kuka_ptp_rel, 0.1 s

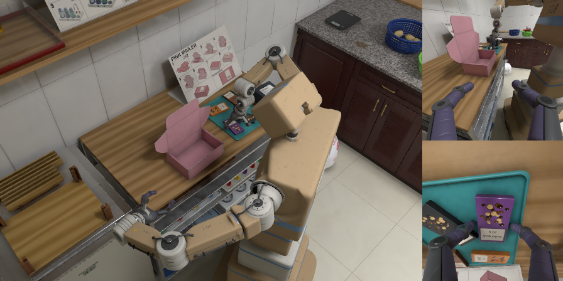R joints 102 51 -124 120 -67 -25 98, 372 -374 23, 26 -16 -95, 53 85 0, 65, tips 0 -41 146, 0 41 147. L joints 82 53 -95 68 -51 70 117, 421 244 167, -10 -95 -31, -99 10 0, 70, tips 0 44 146, 0 -43 147. Torso joints 521. Base. Camera -117 958 1484, 28 -60 -75, -91 -42 0

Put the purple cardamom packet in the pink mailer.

R: PTP_REL {A1 -0.04, A2 -0.15, A3 0.05, A4 -0.03, A5 -0.04, A6 0.02, A7 0.14}
R: GRIP(55.7)
R: SET_thumb({thumb_x 0.0, thumb_y -2.8, thumb_z 0.1})
R: SET_index({index_x 0.0, index_y 3.5, index_z 0.0})
L: GRIP(70.1)
